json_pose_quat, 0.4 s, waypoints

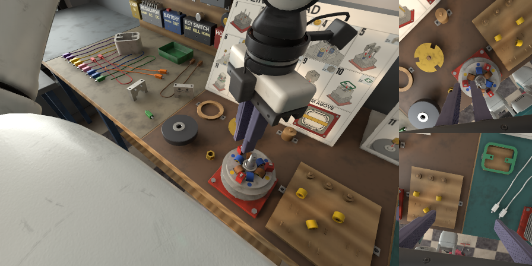R 362 -202 992, 0 0 -100, 0 -100 0, 128. L 357 110 965, 0 0 -100, -53 -85 0, 21. Base. Camera 130 47 1253, 50 39 -77, 61 -79 0
{"right": {"position": [0.362, -0.202, 0.992], "rotation": [0.000, -1.000, 0.000, 0.000], "gripper": 0.128}, "left": {"position": [0.357, 0.110, 0.965], "rotation": [0.000, 0.961, -0.276, -0.001], "gripper": 0.021}, "base": [0.000, 0.000, 0.000]}

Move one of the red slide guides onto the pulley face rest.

{"left": {"position": [0.358, 0.111, 0.944]}}
